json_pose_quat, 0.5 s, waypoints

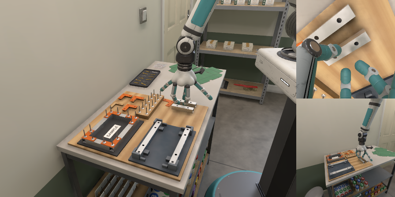R 462 -69 65, 0 0 -100, 38 93 0, 32, tips 0 -24 146, 113 -37 129, 14 19 146, -14 19 147, -113 -37 129. Base. Camera 576 779 560, 4 -87 -50, -100 -3 -3
{"arm": {"position": [0.462, -0.069, 0.065], "rotation": [0.001, -0.194, -0.981, 0.000], "gripper": 0.032, "thumb": [0.000, -0.024, 0.146], "index": [0.113, -0.037, 0.129], "middle": [0.014, 0.019, 0.146], "ring": [-0.014, 0.019, 0.147], "little": [-0.113, -0.037, 0.129]}, "base": [0.000, 0.000, 0.000]}

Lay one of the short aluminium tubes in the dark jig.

{"arm": {"position": [0.461, -0.068, 0.028], "gripper": 0.031, "index": [0.114, -0.037, 0.129], "ring": [-0.013, 0.018, 0.146], "little": [-0.112, -0.037, 0.129]}}
